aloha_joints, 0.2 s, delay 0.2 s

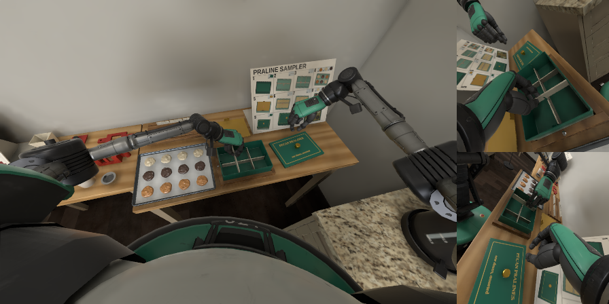R joints 58 30 -49 52 91 -89 -88, 534 -205 148, -1 0 -100, -18 98 0, 2, tips 15 34 124, 16 59 125, 6 43 74, -10 40 66, -22 39 60. L joints 44 40 -70 95 73 -44 -27, 431 33 70, 1 -7 -100, -35 94 -7, 0, tips 14 -40 124, 24 -53 125, 6 -53 125, -10 -43 56, -22 -42 51. Torso joints 422. Base. Head 8 56. Camera 73 10 610, 55 8 -83, 14 -99 0
[0.773, 0.697, -1.221, 1.662, 1.277, -0.760, -0.468, 0.00, 0.014, -0.040, 0.124, 0.024, -0.053, 0.125, 0.006, -0.053, 0.125, -0.010, -0.043, 0.056, -0.022, -0.042, 0.051, 1.006, 0.526, -0.848, 0.913, 1.594, -1.559, -1.543, 0.02, 0.015, 0.034, 0.124, 0.016, 0.059, 0.125, 0.006, 0.043, 0.074, -0.010, 0.040, 0.066, -0.022, 0.039, 0.060, 0.422, 0.000, 0.000, 0.000, 0.139, 0.971]

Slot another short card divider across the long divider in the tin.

[0.750, 0.672, -1.229, 1.610, 1.278, -0.729, -0.507, 0.00, 0.016, -0.054, 0.118, 0.022, -0.045, 0.122, 0.005, -0.046, 0.121, -0.010, -0.043, 0.056, -0.022, -0.042, 0.051, 1.007, 0.526, -0.848, 0.913, 1.594, -1.559, -1.543, 0.02, 0.015, 0.033, 0.124, 0.016, 0.059, 0.125, 0.007, 0.043, 0.075, -0.010, 0.041, 0.066, -0.021, 0.039, 0.060, 0.422, 0.000, 0.000, 0.000, 0.138, 0.971]
